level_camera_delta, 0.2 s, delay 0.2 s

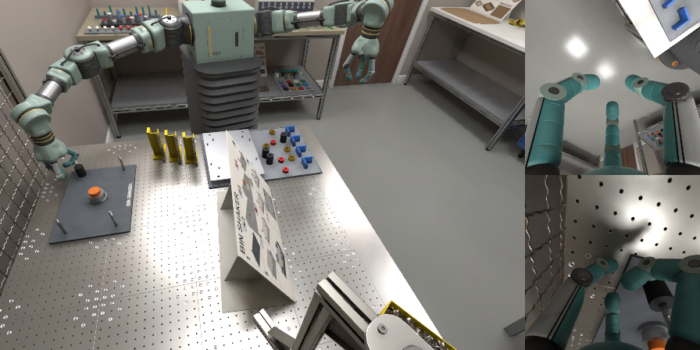R -659 749 746, 0 100 0, 100 0 0, 9, tips 0 0 147, 16 10 108, -16 10 108. L 387 471 1056, 0 100 0, -100 0 -7, 37, tips 0 27 146, 23 -13 147, -23 -13 146. Base. Camera 767, 4 69 72, 100 -6 0

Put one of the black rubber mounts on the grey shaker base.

R512504500500500500500t500500500i500500500m500500500 L500500500500500500501i499501500m500500500 B500500500
